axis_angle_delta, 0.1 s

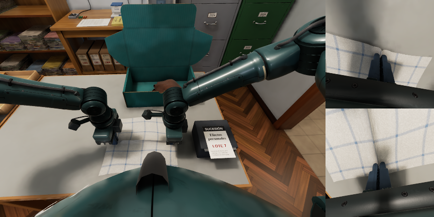R 365 -51 13, 0 -1 -100, 100 -4 0, 2. L 377 163 13, 0 0 -100, 100 -3 0, 3. Base. Head -3 49. Camera 106 -4 490, 66 -3 -75, -5 -100 0

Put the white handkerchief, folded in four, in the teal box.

right position: 0.1 -0.1 0.4; rotation: -0.63 0.77 -0.04 0.5; gripper: 0.6
left position: 0.1 0.1 0.5; rotation: 0.08 0.98 0.18 0.2; gripper: 0.6
base: 0.0 0.0 0.0
